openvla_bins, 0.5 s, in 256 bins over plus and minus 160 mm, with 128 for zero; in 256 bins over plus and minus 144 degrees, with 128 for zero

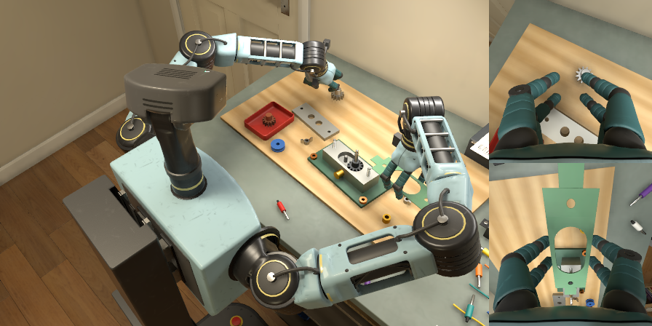R 378 45 1110, 9 66 75, -82 47 -32, 54, tips 19 -34 131, 19 36 131, -19 35 131, -19 -35 131. L 248 -250 1450, 31 14 94, 91 26 -34, 30, tips 19 23 131, 19 -23 131, -19 -23 131, -19 23 131. Base. Camera 1033, -9 -66 -75

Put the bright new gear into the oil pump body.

128 128 128 128 128 128 116 128 128 128 128 128 128 128 128 128 128 128 128 160 120 138 135 138 133 68 128 128 128 128 128 128 128 128 128 128 128 128 128 128 128
